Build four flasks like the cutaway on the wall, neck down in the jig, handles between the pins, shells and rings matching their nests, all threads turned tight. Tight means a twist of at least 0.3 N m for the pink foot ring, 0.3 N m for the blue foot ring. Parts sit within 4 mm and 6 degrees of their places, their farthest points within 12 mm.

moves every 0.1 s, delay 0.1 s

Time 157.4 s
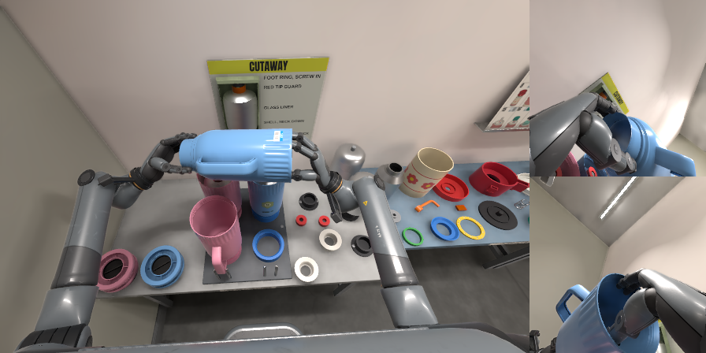C552 R509606345401497515506404526089t517499625i529604624m506604626r482603622e567623248 L450609352598483487492527404075t516499624i528409627m506405625r483408621e413618248

R499501499i500502499m500518494r498521491 Li500512501m499519499
R499502499501500500500t505463484i500501499m500518493r498522491 Li500512501m499519499
Ri500498500r498522490 Li500512501m499518499
Ri500499501r498523490 Li500512501m499518499
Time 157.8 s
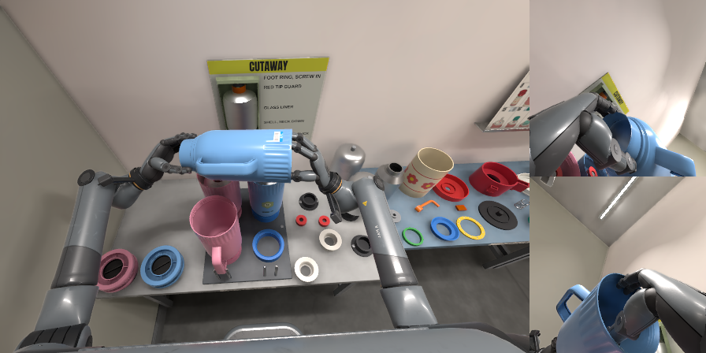C552 R509606345401497515507404526089t517500625i529605623m506605625r482603622e567624248 L450609352598483487492527404075t516499624i528409627m506405625r483408621e413618248

Rt506462483i500500501m500519493 Li500512501m499519499
Ri500502500r498524489 Li500512501m499519499
Rt506461483 Li500512501m499519499
Ri500502499m500520493r497525489 Li500512501m499519499
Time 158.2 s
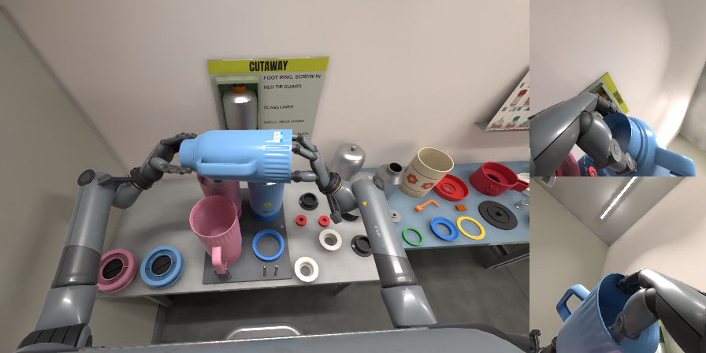C552 R509606345401497515507404526088t517500625i529604624m506605625r482604622e567624248 L450609352598483487492527404075t516499624i528409627m506405625r483408621e413618248

Rt507461482i500503499r497526488 Li500512501m498519499
Rt507460482m500520493 Li500512501m498519499
Rm500521493r497527488 Li500512501m498519499
Rt507459481r497527487 Li500512501m498519499
Rt507458481 Lt505464497i500512501m499516499
Rt507456480i500502499 Lt502483501i500506501m499509500
Rt507455479r497527486 Lt499500500i500500501m500500501
Rt507454478 Lt500501500i500499500m500499500r500499500
Rt507454477i500502499 Lt501501500i500499500m500498500r500498500
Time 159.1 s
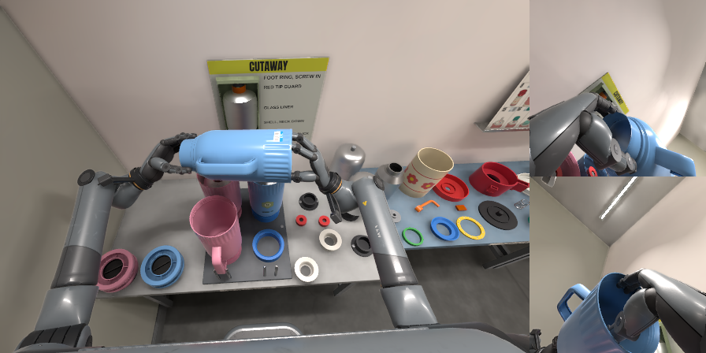C552 R509606345401497514506404526089t518501625i529605623m506607625r482604622e567623248 L450609352598483487492527404077t516500624i528407627m506405625r483408621e413618248

Ri500501499r497529486 Lt501500501m500498500r500497500
Ri500499500r497530485 Lt501501501i500498500m500496500r500496500
Ri500497501 Lt501508498i501493498m500490500r499487500
Ri500499501r497530484 Lt502510497i501489497
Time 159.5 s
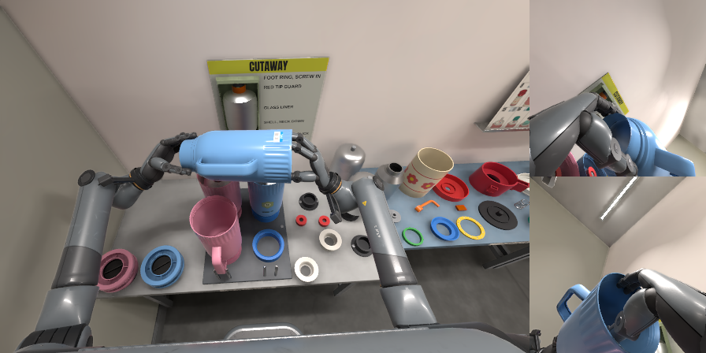C552 R509606345401497514507404526089t518500625i529605623m506606625r482604622e567624248 L450609352598482487492527404084t516505624i528405627m506402625r483405621e413618248

Rt508455477i500501500r497531484 Lt502509497i501487496
Ri500502500 Lt501504499i501491497
Rr497532483 Li500497499
Ri500501500 Lt499499501
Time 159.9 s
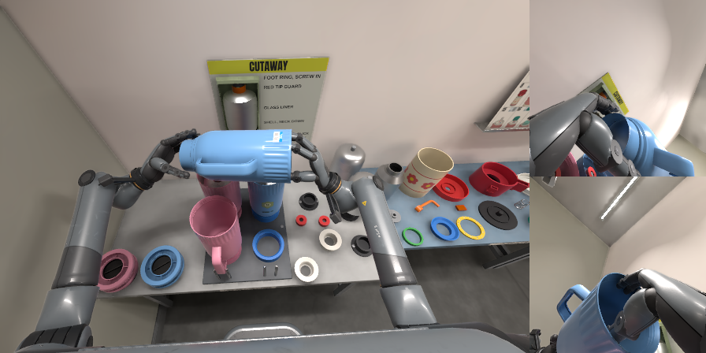C552 R509606345401497514506404526089t518501626i529605624m506606625r482604622e567624248 L450609352598482487492526404096t518514621i529393623m506393625r482394621e413618248

Rr497532483
Rr497533482
Ri500502499 L494501500
Rt509454477 L484503502
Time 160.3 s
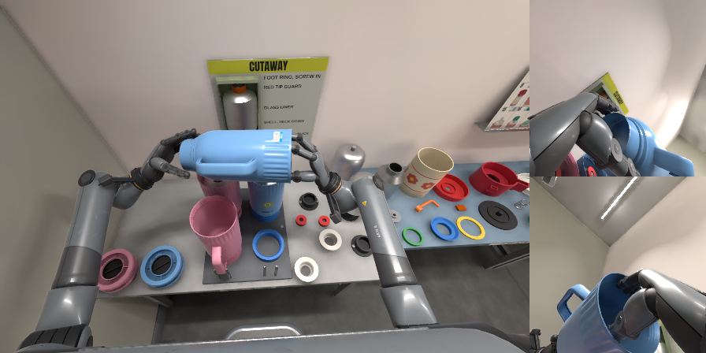C552 R509606345401497514506404526089t518501626i529605624m506607625r482604622e567624248 L450609352598482487492526404096t517513622i529394623m506393625r482393621e413618248

Rr497534481 L475504503501501502500
L471504503503502504500
R500495500500499498500i500503499 L475502503505503508500
R502487500501498495500 L485500502507504512500
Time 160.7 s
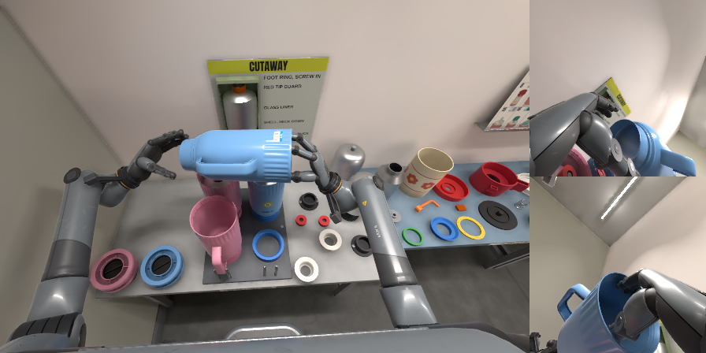C552 R509606345401498514506404526087t518501626i529603624m506607625r482605622e567624248 L440611353598487485489529405096t517513622i529394623m506393625r482393621e410616251

R508480497503496491500t509454477 L491499501508506515500
R515476494504495487500e533490505 L492499501509506516500
R523480490504494485500t509454478e538486503 L491499501509506515500
R529489487504494484500m500518493e537484500 L492499500508506515500
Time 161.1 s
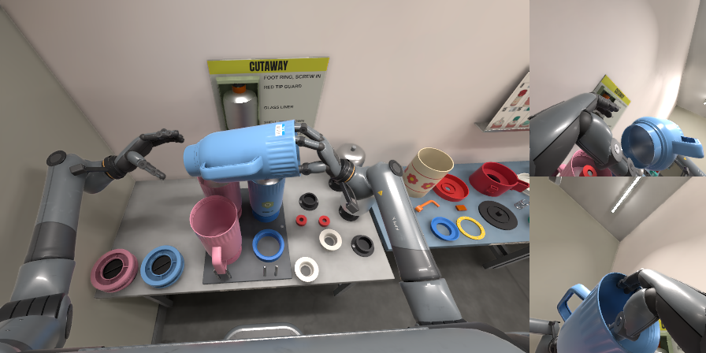C552 R513598343401514508488403522089t518501625i529605624m506607625r482605622e576621249 L435612354597511477475537411096t517513622i529394623m506393625r482393621e405611258

R532498486504494484500t510455479 L491499499508506515500
R532504486504494484500 L491499499509506515500
R531508486504493484500 L490500498509505515500
R529510486505493483500m500517493 L490500497509505516500e487487504
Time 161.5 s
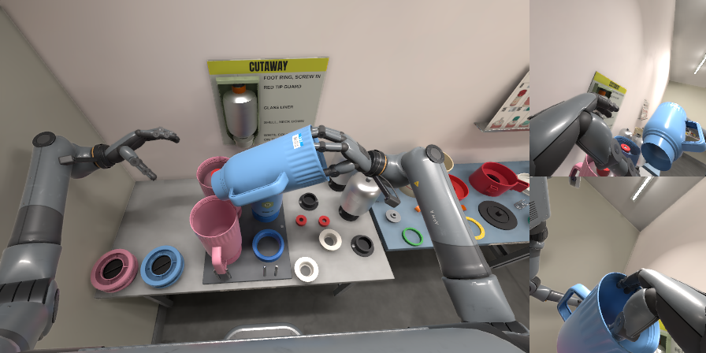C552 R527599336407538501463408514089t519501626i529605624m506607625r482605622e591614249 L431613353589535472458541419096t517513622i529394623m506393625r482393621e400605263

R527513485505494483500 L490500496509506516500
R523517484504494484500t509456479i500502499 L490500495508506515500
R512521486504494484500 L490502493508506515500
R497522489504494485500t509456480 L491502491509506515500
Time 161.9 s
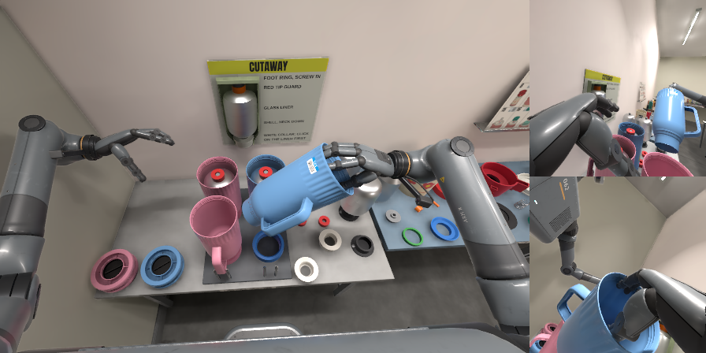C552 R538607330420560497440420504088t519501626i529605624m506607624r482605622e600608247 L426614351576558471443539428096t517513622i529394623m506393625r482393621e395600265

R483521492503494485500i500502499e508492507 L491501489509506515500
R472518496504494484500 L491502488508505515500
R466515499504493483500t509457480 L492503486508505515500
R464512501504494483500 L493503484508506515500
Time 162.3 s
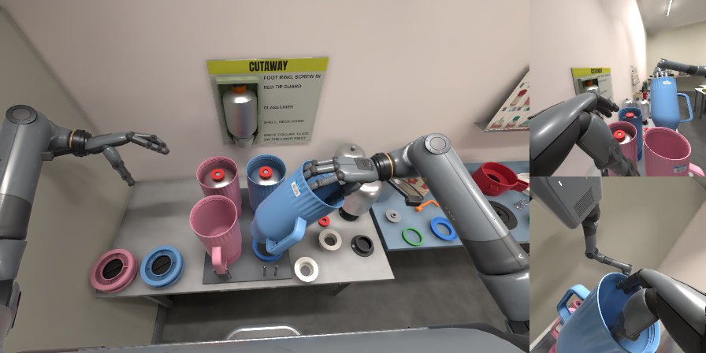C552 R530616327438578494422437493087t519501626i529603625m506606624r482604622e604604250 L421615347558577474428533439096t517513622i529394623m506393625r482393621e391598261

R465512502505494483500 L491503484509506515500
R465514501505494484500 L489504484509506514500
R466516501505494484500m500518494 L485505484508506515500
R467518501505494483500 L482506485508506515500
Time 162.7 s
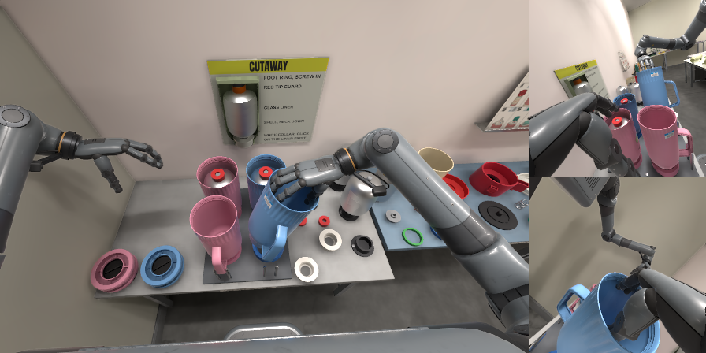C552 R515623328460592494410460482087t519501626i529602625m506606624r482605622e602602262 L416618340537591481417524449096t517513622i529394623m506393625r482393621e387596254

R471520501504494484500m500519494 L477507488508506515500
R477522501504495486500 L473508489508506515500
R485520500504496489500 L469508491508505514500
R493515499503497492500t509457480 L467508493508505513500
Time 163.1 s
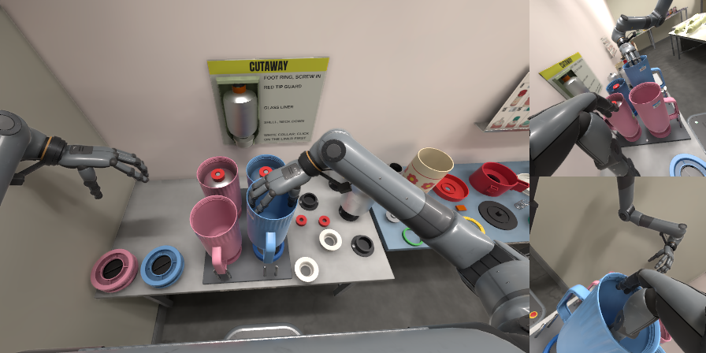C552 R505633328483599498405483473087t519501626i529602625m506607625r482605622e596601274 L405621335515599491409510459096t517513622i529394623m506393625r482393621e383593247

R498509499501498496500 L471508496506504510500
L479506498504503507500
R500500501500500500500m500518494 L488503499502501504500
Rt509456479 L495501500
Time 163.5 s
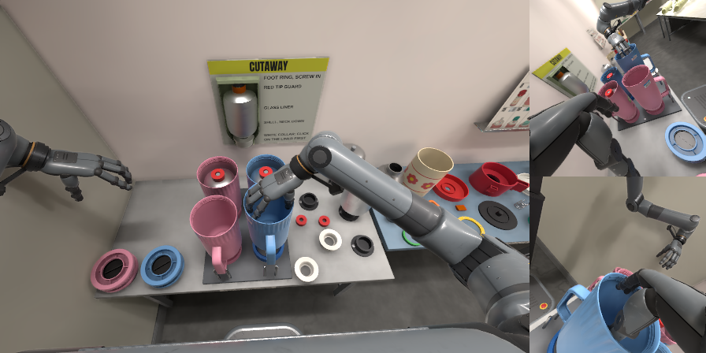C552 R504636329489599499405489470087t519501626i529602625m506607625r482604622e594601277 L393625334501600500406501465096t517513622i529394623m506393625r482393621e381591244

L499500500500500501500
R500500499
hold
Rm500516494
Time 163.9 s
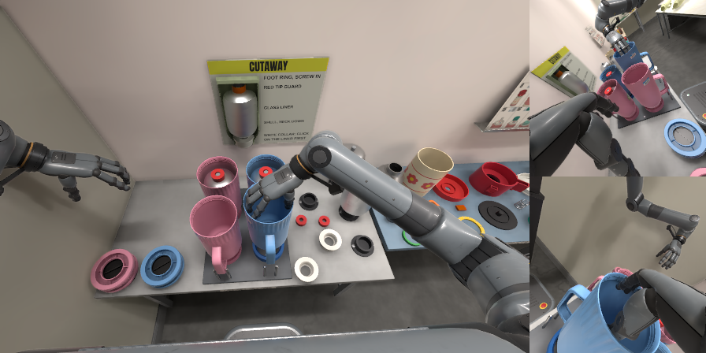C552 R504636329489599499405489470087t519501626i529602625m506608625r482605622e594601277 L392625334500600500406500465096t517513622i529394623m506393625r482393621e380590243

hold
hold
Rt508456480m500515494
Rt508457480
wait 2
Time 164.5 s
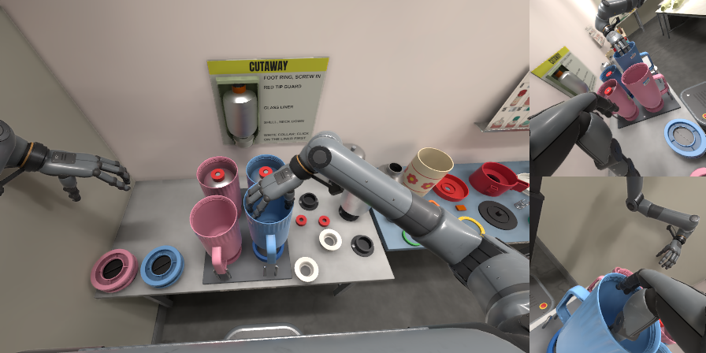C552 R504636329489599499405489470085t519502626i529602625m506605625r482603622e594601277 L392625334500600500406500465096t517513622i529394623m506393625r482393621e380590243

R502506500499500501500t508456480
R503513500498499501500t508458480
R502516500498499501500m500518494
R500516500
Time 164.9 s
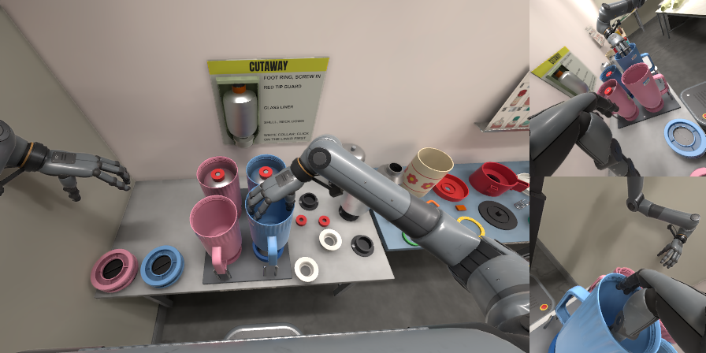C552 R504640329488599497405488470088t519499625i529602625m506605625r482603622e594601277 L392625334500600500406500465096t517513622i529394623m506393625r482393621e380590243

R500517500
R500518500m500519493
R500517499t508457479
R501515499m500519493
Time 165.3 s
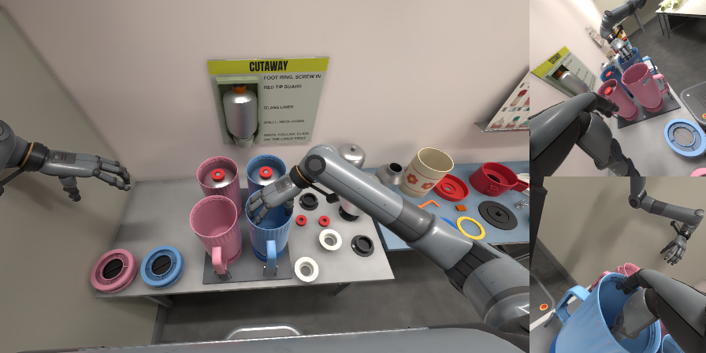C552 R504648329487599496406487470088t519500625i529602625m506606625r482604622e592603276 L393625334500600500406500465096t517513622i529394623m506393625r482393621e381590243

R501511500t507457479
R501507500
R500504500
R500501500
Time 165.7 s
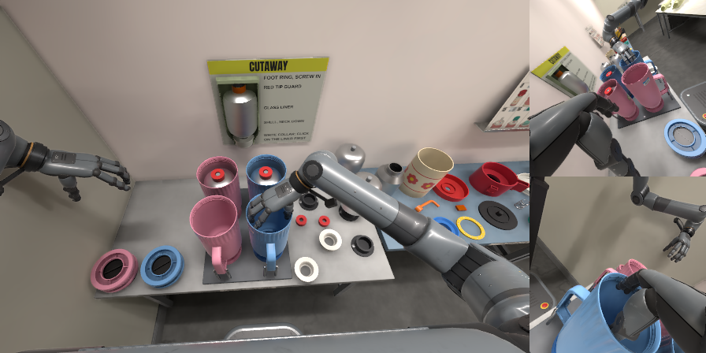C552 R504652329487599496406486470088t519500625i529603625m506607625r482605622e591604275 L392625334500600500407500465096t517513622i529394623m506393625r482393621e380590243

hold
Rt507457480
hold
Rt507458480
Rm500519494
hold
hold
Rt507458481
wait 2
Rt502478493i500499500m500507497r498517493
Rt499494497i499494500m500494499r500499498
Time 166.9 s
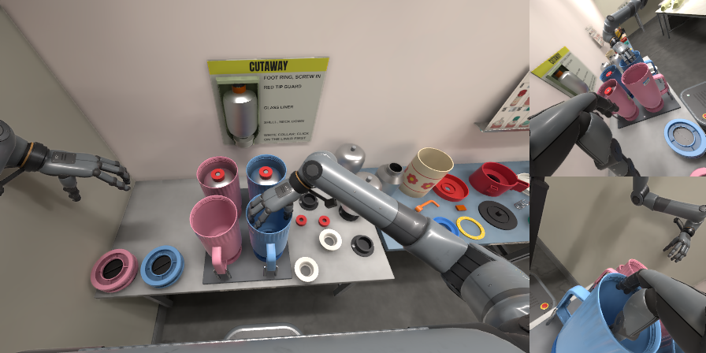C552 R504652329487599496406486470086t519502626i529603625m506607625r482604622e591604275 L392625334500600500406500465096t517513622i529394623m506393625r482393621e381590243

Rt498503498i499490500m500489500r501491499
Rt498501498i499491499m500487500r501489500
Ri499491499m500487500r501487501
Rt500504498i499489500m500488500r501487500
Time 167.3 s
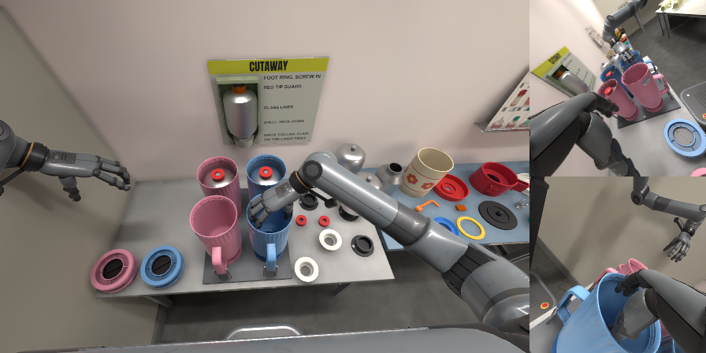C552 R504652329487599496406487470076t517503625i528592625m506598625r483598621e591604275 L392625334500600500406500465096t517513622i529394623m506393625r482393621e380590243

Rt500509499i499490500m500488500r501488500
Rt500510500i500495500m500490500r501490500
Rt500505500i500497500m500495500r500495500
Rt500499500i500499500m500501500r500497500
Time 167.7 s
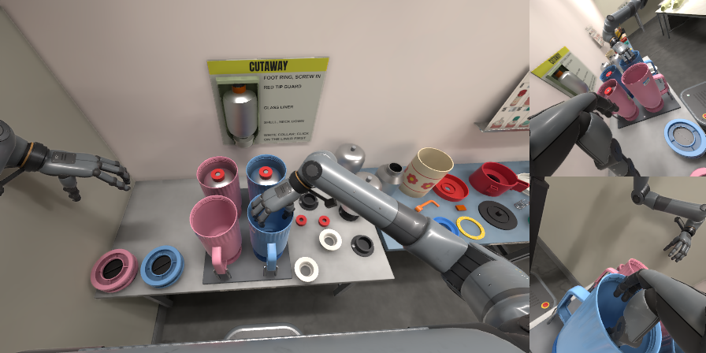C552 R504652329488599496406487470056t517510623i527581625m506583624r484583621e591604275 L392625334500600500407500465096t517513622i529394623m506393625r482393621e380590243

Rt501513499i499491499m500497500
Rt500501500i500499500m500498500
Rt500508500i500496500m500496500
Rt499496500i500504500m500499500
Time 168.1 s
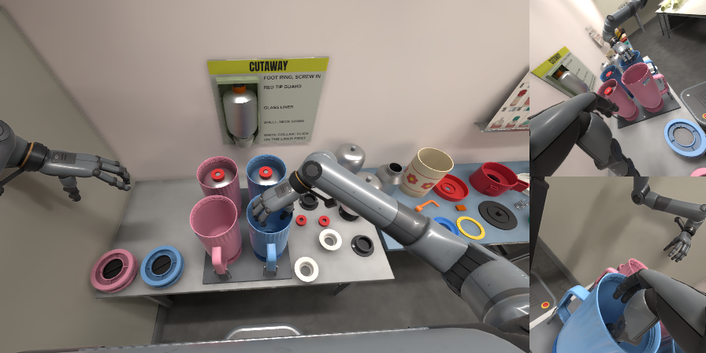C552 R504652329488599496406487470044t517518623i526576624m506580624r484580621e591604275 L392625334500600500406500465096t517513622i529394623m506393625r482393621e380590243

Rm500501500
Rm500501500
hold
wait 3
R497498499
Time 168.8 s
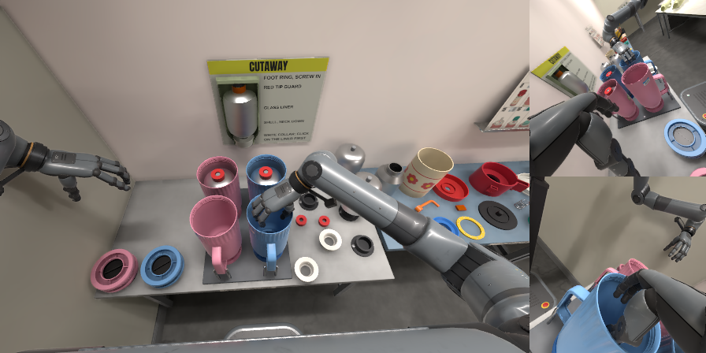C552 R504652329488599496406487470050t517514623i527580624m506580624r484580621e591604275 L392625334500600500406500465096t517513622i529394623m506393625r482393621e380590243

R495494498
R496486499
R499477500
R500468500
